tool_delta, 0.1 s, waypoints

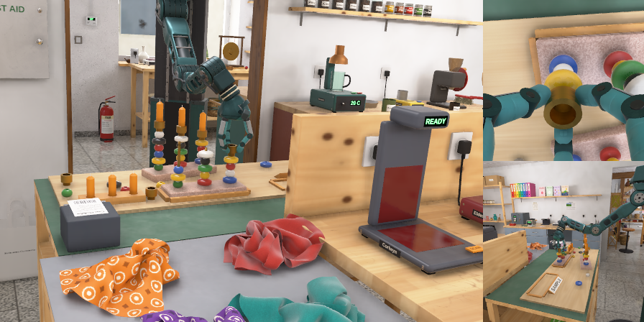R -7 372 1560, 0 100 1, -99 0 13, 28, tips 0 -23 152, 19 11 153, -20 11 153. Base. Camera 525, 2 26 97, 100 -6 0

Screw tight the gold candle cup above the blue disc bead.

R500500499501501533486t500512495i486492493m515491492 B500500500
